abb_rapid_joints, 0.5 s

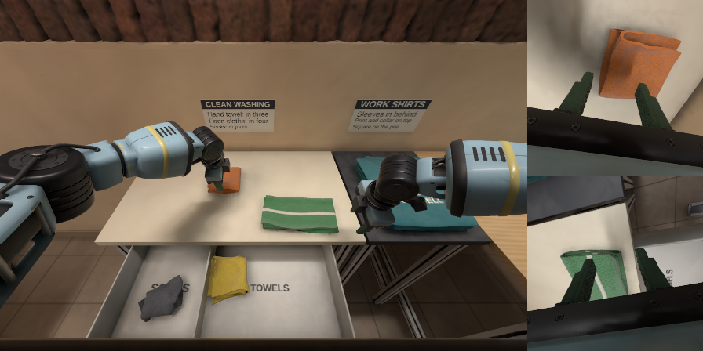R joints 119 50 -125 112 78 -59 -25, 463 -269 923, 18 0 -98, -98 0 -18, 55. L joints 100 18 -105 60 81 -61 -40, 651 154 896, 29 0 -96, 96 4 29, 58. Torso joints 484. Base. Head 0 44. Camera 138 0 1411, 72 0 -69, 0 -100 0
T_ROB_R: MoveAbsJ [118.5,50.4,-124.7,112.3,78.3,-59.3,-25.4], vmax, fine, tool0;
T_ROB_R: g_MoveTo 54.7;
T_ROB_L: MoveAbsJ [99.6,18.3,-105.1,60.5,80.7,-60.9,-40.1], vmax, fine, tool0;
T_ROB_L: g_MoveTo 57.7;
Set_torso [484.2];
Set_base [0.0,0.0,0.0];
Set_head [0.0,43.9];

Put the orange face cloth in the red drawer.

T_ROB_R: MoveAbsJ [118.5,50.4,-124.7,112.3,78.2,-59.3,-25.3], vmax, fine, tool0;
T_ROB_L: MoveAbsJ [93.4,13.1,-104.2,48.2,80.1,-56.8,-45.5], vmax, fine, tool0;
Set_base [0.2,0.1,0.0];
